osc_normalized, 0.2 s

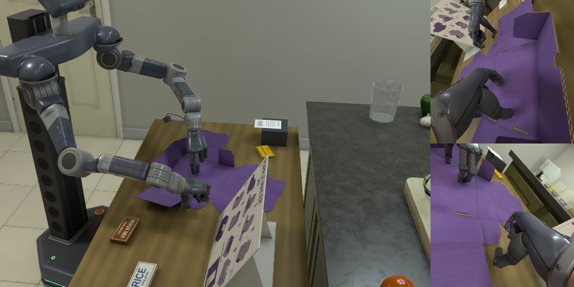R 662 -192 22, 9 15 -98, 51 84 18, 32, tips 16 14 108, 16 79 109, 6 44 74, -10 40 66, -22 39 60. L 543 39 17, 2 1 -100, -53 85 0, 69, tips 16 -5 125, 23 -90 125, 7 -89 125, -10 -40 66, -21 -39 59. Base. Camera 1214 -1364 1008, -33 80 -50, 92 38 0

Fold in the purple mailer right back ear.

[-0.003, -0.002, -0.018, 0.000, 0.000, 0.000, 0.33, 0.000, 0.000, 0.000, 0.000, 0.000, 0.000, 0.000, 0.000, 0.000, 0.000, 0.000, 0.000, 0.000, 0.000, 0.000, 0.000, 0.000, 0.000, 0.000, 0.000, 0.000, -0.44, -0.007, 0.006, 0.004, 0.000, 0.000, 0.000, 0.000, 0.000, 0.000, 0.000, 0.000, 0.000, 0.000, 0.000, 0.000, 0.000, 0.000, 0.000]
